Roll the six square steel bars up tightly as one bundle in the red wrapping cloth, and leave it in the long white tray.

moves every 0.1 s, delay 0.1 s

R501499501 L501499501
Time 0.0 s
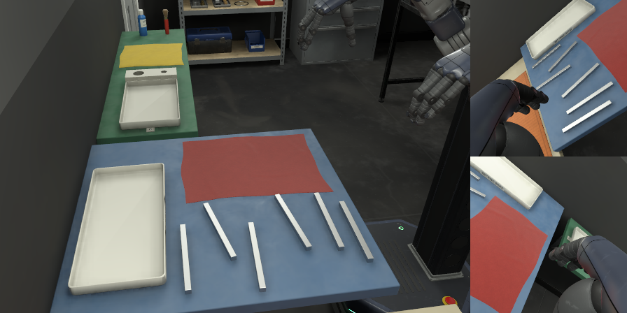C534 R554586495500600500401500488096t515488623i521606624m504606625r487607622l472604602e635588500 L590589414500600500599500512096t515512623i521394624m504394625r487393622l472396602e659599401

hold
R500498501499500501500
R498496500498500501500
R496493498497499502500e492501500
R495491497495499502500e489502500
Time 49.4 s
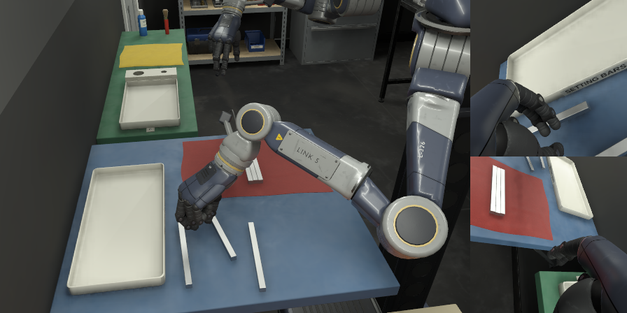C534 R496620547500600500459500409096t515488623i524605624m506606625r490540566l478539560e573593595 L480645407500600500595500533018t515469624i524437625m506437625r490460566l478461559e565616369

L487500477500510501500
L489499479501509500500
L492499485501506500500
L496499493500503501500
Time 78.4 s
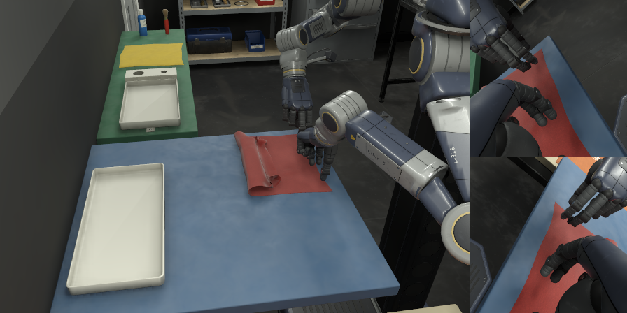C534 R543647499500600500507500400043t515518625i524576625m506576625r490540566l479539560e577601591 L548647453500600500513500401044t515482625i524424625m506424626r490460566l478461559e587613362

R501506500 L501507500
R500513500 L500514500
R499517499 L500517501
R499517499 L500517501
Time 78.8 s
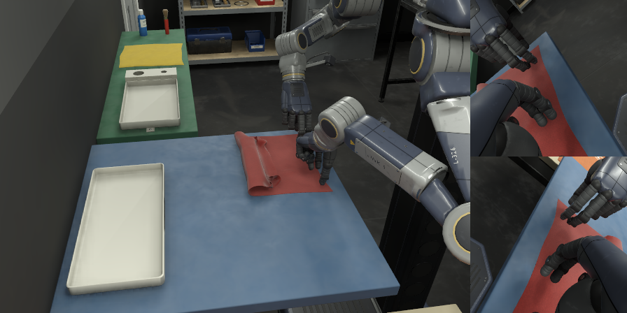C534 R543651499500600500507500400043t515518625i524576625m506576625r490540566l479539560e577602591 L548651453500600500513500401044t515483625i524424625m506424626r490460566l478461559e587613362

R500511500 L500511500
Rt500504500i500498500m500498500 Lt500497500i500502500m500503500
R500504500t501506500i500495500m500495500 L500504500t500495500i500505500m500505500
R499504498 L499504502m500505500
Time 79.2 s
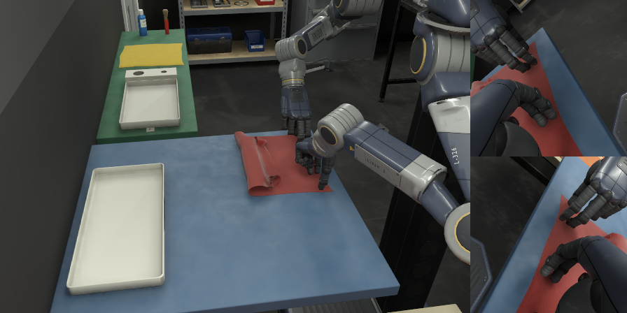C534 R543653498500600500507500400043t514517625i524576625m506576625r490540566l479539560e577603590 L548654453499600500513500401044t515483624i524424625m506425625r490460566l478461559e588613362

R499505498i500495500m500495500 L498504502i500505500m500505500
R499505498t501506500i500495500m500495500 L498504502t500495500i500505500m500506500
R499505497i500495500m500495500 L498504502t500495500i500505500
R498505497t500507499i500495500m500495500 L497504502t500494500i500505500m500506500
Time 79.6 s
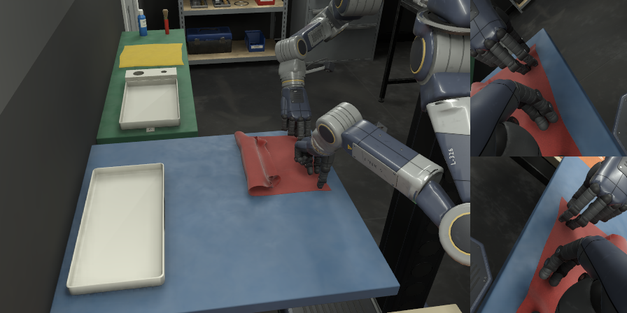C534 R543653497500600500507500400036t515519625i524571625m506570625r490540566l479539560e576604590 L547654455500600500513500401037t514482625i524429625m507431626r490460566l478461559e587614363

R498505498t500508499i500495500m500495500 L497504502t501494500i500505500m500506500
R498505498i499495500m500495500 L497504502t500494500i500505500m500506500
R498504498i499495500m500495500 L498504502t500493500i500505500m500506500
R498504498t501505500i500495500m500495500 L498504502t500493500i500505500m500506500
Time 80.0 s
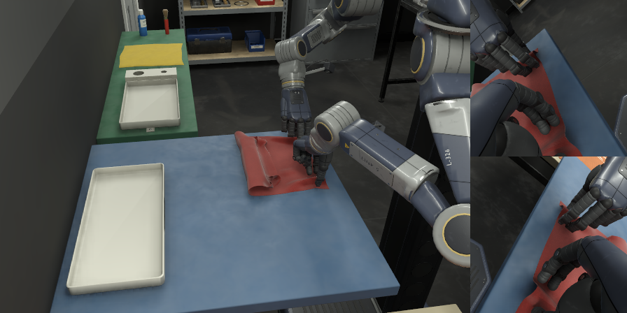C534 R543653496500600500507500400026t514524624i524566625m506565625r490540566l479539560e575605589 L546654456499600500513500401030t515479625i524434625m507436626r490460566l478461559e585615364

R498504498i500495500m500495500 L498504502t501492500i500506500m500506500
R498504498t500504500i500495500m500495500 L498504502t501492499i500506500m500507499
R498504498t500505500i500495500m500495500 L497504502t501491499i500506500m499507499
R498505498t500505500i500495500m500495500 L497505502t500492499i499507499m499507499
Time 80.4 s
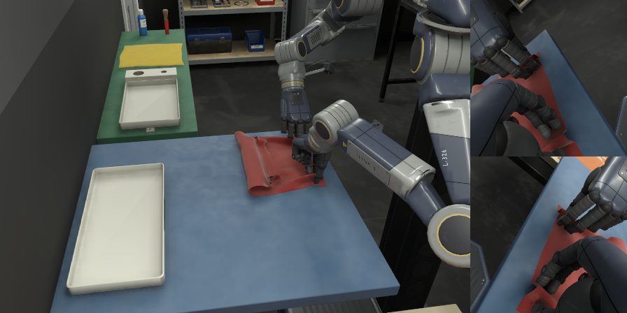C534 R542653494500600500507500400017t515527624i524559625m507559625r490540566l479539560e573606588 L546654457500600500513500401017t515473625i524441626m507443626r490460566l478461559e584616365

R498505498t500506500i500495500m500495500 L498504502t500494500i499506500m500506500
R498505498t500506500i500495500m500495500 L498504501t500495500i500506500m500505500
R498505498t500507500i500494500m500494500 L498504500t500495500i500505500m500505500
Rt500507500i499494500m500494500 Lt500494500i500506499m500504500
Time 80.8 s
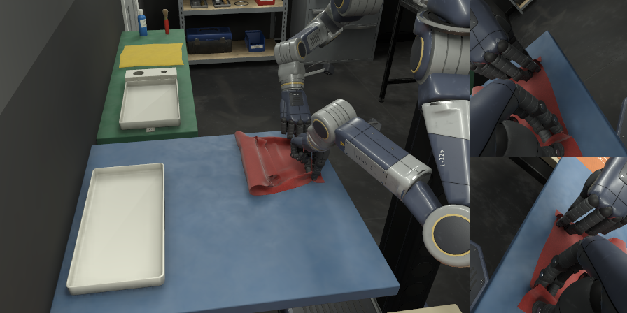C534 R542653493500600500507500400007t515531625i524554626m507553626r490540566l479539560e572607587 L545654459500600501513501401003t515467625i524447626m506450626r490460566l478461559e583618366

Rt500508500i499494499m500494500 L499504499t500494500
R499505501t500508499 L499504499t500493499i499505498
R498501501t500509499m499498499 L498501499t499491499
R496497501t500510499 L496496499t499491499
